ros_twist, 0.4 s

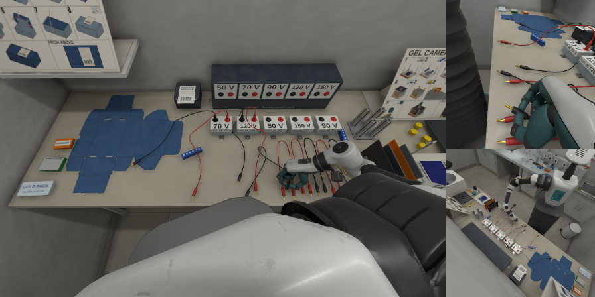R 179 -326 40, -32 35 -88, 73 68 1, 1, tips 19 34 107, 19 54 108, 7 46 62, -10 43 56, -23 42 51. Base. Head -20 60. Camera 50 -34 714, 47 -16 -87, -34 -94 -1

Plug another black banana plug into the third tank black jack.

twist: {linear: {x: 0.002, y: 0.005, z: 0.002}, angular: {x: 0.00, y: 0.00, z: 0.00}}
gripper: {position: 0.000}
thumb: {thumb_x: -0.002, thumb_y: 0.001, thumb_z: -0.002}
index: {index_x: 0.000, index_y: 0.000, index_z: 0.000}
middle: {middle_x: 0.000, middle_y: -0.003, middle_z: 0.002}
ring: {ring_x: 0.000, ring_y: 0.000, ring_z: 0.000}
little: {little_x: 0.002, little_y: -0.002, little_z: 0.000}
cmd_vel: {linear: {x: -0.006, y: -0.013}, angular: {z: 0.001}}
head: {pan: 0.00, tilt: 0.00}
